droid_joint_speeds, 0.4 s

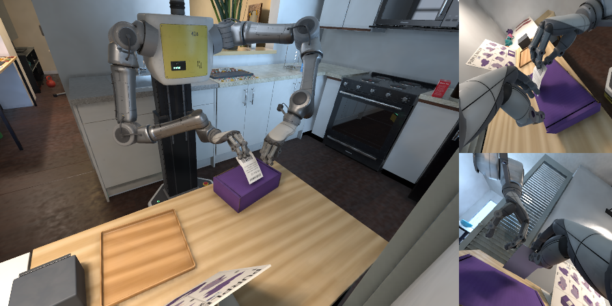R joints 10 15 -48 116 117 50 -111, 581 20 966, 86 11 -50, 50 7 86, 0, tips 18 46 134, 24 58 135, 6 59 135, -11 54 131. L joints 89 48 -125 86 -7 23 84, 628 116 953, 1 0 -100, -13 99 0, 41, tips 14 -22 134, 25 -79 136, 7 -79 135, -11 -80 131. Torso joints 830. Base. Camera 1098 -416 1397, -69 49 -53, 55 83 5

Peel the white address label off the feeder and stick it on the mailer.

[0.00, 0.00, 0.00, -0.01, -0.01, -0.01, 0.01, 1.00, 0.000, 0.000, 0.000, 0.000, 0.000, 0.000, 0.000, 0.000, 0.000, 0.000, 0.000, 0.000, 0.00, -0.02, 0.00, -0.01, 0.01, 0.00, 0.01, 0.61, 0.000, 0.000, 0.000, 0.000, 0.000, 0.000, 0.000, 0.000, 0.000, 0.000, 0.000, 0.000, 0.000, 0.000, 0.000, 0.000]
